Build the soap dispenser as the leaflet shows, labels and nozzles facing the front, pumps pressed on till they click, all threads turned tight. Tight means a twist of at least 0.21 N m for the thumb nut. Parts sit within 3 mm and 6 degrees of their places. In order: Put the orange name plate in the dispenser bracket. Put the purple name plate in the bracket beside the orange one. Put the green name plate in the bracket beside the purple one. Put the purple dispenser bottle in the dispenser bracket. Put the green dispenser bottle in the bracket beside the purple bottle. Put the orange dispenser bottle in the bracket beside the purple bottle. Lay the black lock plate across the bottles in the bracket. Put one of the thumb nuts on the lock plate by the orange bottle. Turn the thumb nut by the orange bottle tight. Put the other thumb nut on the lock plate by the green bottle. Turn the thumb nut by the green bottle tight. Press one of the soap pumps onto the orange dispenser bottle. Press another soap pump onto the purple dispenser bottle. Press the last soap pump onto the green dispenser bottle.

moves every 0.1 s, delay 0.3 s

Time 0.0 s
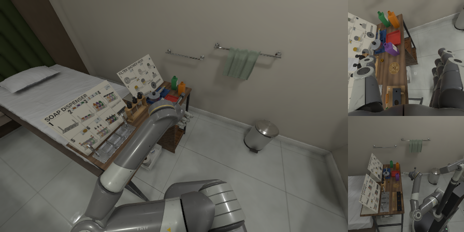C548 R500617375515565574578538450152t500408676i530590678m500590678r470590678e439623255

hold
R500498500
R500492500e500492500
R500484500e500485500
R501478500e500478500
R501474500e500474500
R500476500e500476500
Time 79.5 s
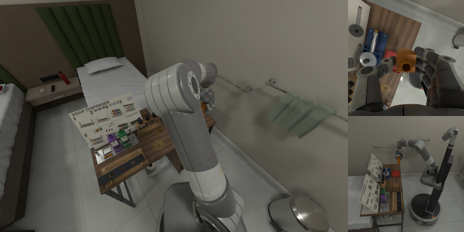C548 R546637406514597520581501441044t500465675i530529678m500533678r470532678e498539310

R476479480498486500500e521486469
R480484483498489500500e523489476
R485489488499492500500e526491483
R487492491499493501500e530493487
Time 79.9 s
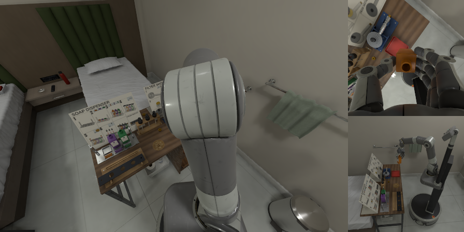C548 R535623395508597523593502463044t500465675i530529678m500533678r470532678e509527289

R487492491499493501500e536494489
R487492490499493500500e547495492
R488493490499494500500e554497496
R487493490500493501500e548500497
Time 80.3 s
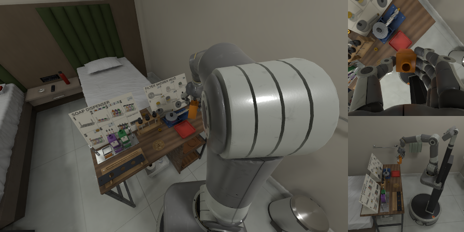C548 R528618390504597523597502475044t500465675i530529678m500533678r470532678e521523280

R475489484500487501500e545503496
R463483477499482500500e535504492
R454482473499478500500e513502490
R449484473499475500500e499499490
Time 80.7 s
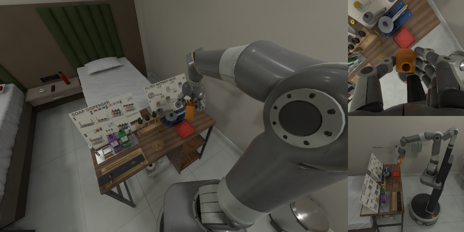C548 R521615385501597523599502487044t500465675i530529678m500533678r470532678e542522277

R446488475499474501500e491498494
R444491476498474501500e489498500
R444494478498475501500e487499505
R442496480499474501500e481498507
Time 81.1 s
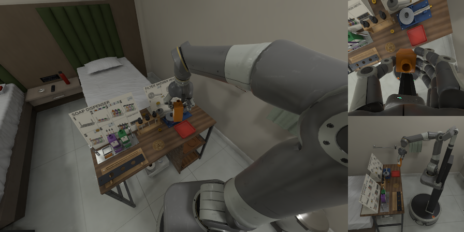C548 R501607374494597522598502521044t500465675i530529678m500533678r470532678e552523273

R442498482499474501500e472498506
R442500484499475500500e464498505
R442504487499475500500
R441506488499474501500
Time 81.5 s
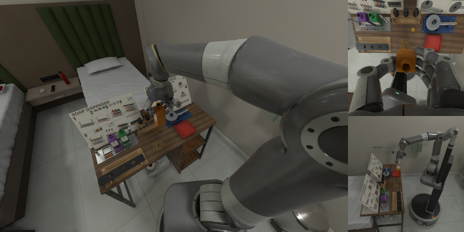C548 R476605364486598516582502557044t500465675i530529678m500533678r470532678e545522274

R441508490499475501500
R442511492499476501500
R441514494499476501500
R441517496499476501500
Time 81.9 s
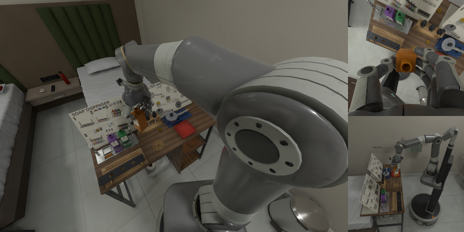C548 R450606358482598508554503584044t500465675i530529678m500533678r470532678e526522276

R442520498499476501500e447521513
R444522500499477501500e450525515
R445526501500478501500
R447529502500479501500
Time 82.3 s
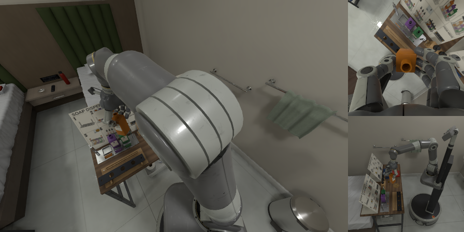C548 R424613355481598499520504598044t500465675i530529678m500533678r470532678e502528279

R449533503500480501500
R451538505500480501500
R456543506500481501500
R461547506500482501500
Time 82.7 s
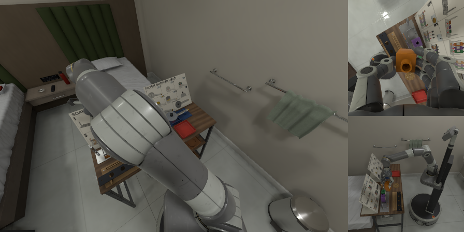C548 R400624354483598492486505599044t500465675i530529678m500533678r470532678e481540287

R469551506500484501500
R476554506500485501500
R485552504500488501500e482534513
R493546503500491501500
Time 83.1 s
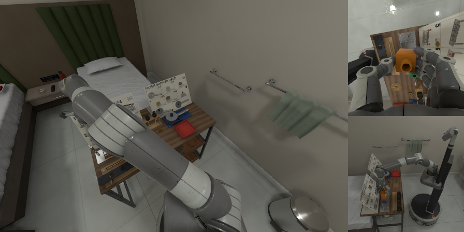C548 R382643356487598487459506591044t500465675i530529678m500533678r470532678e465558298

R498536502501495501500
R500526502
R500515501
R500506500
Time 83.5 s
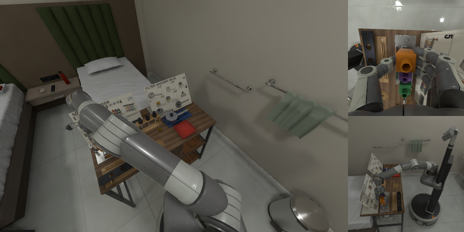C548 R376664357489598484444507582044t500465675i530529678m500533678r470532678e457573305

R501501500
hold
hold
R499501500
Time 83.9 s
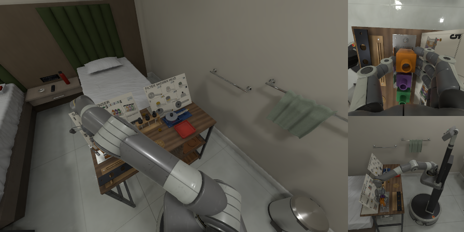C548 R376670357489598485443506582044t500465675i530529678m500533678r470532678e456576305

R499503500501499499500
R499505500
R499504500
R499503500
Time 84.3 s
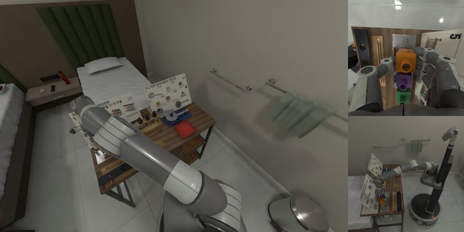C548 R376670357489598485443506582044t500465675i530529678m500533678r470532678e456576305

R498502501
hold
R500502500501500501500
R502503499501500502500
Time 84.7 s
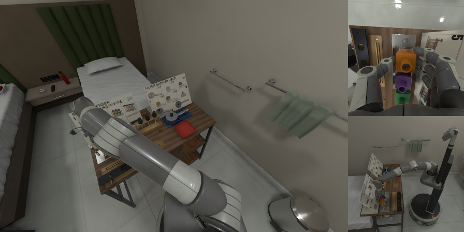C548 R375672357489598486443506582044t500465675i530529678m500533678r470532678e455578305

R504503499501500503500
R504503500501500504500
R505503499501500504500
R505504499501500504500
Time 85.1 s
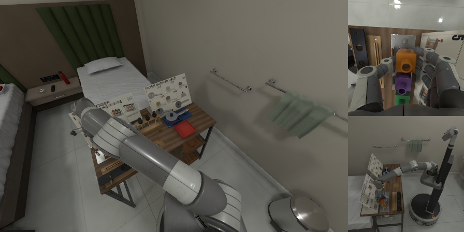C548 R375673357488598487443504582044t500465675i530529678m500533678r470532678e455577305

R504504499
R502504500500500501500
hold
hold
